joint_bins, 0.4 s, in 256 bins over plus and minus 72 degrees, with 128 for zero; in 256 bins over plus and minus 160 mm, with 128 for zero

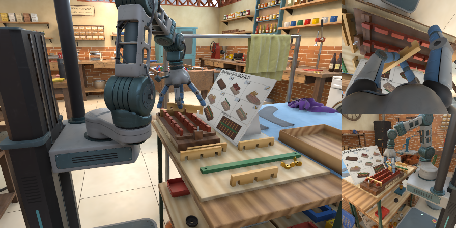R joints 58 -114 6 114 10 55 -17, 371 124 937, 12 0 -99, 43 90 5, 5, tips 0 -11 157, 98 0 155, 0 13 157, -99 0 155. Torso joints 542. Base. Camera 123 -736 1187, 22 92 -31, 97 -23 -1

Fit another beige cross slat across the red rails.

110 127 146 113 136 125 104 0 128 128 128 128 128 128 128 128 128 128 128 128 128 128 128 128
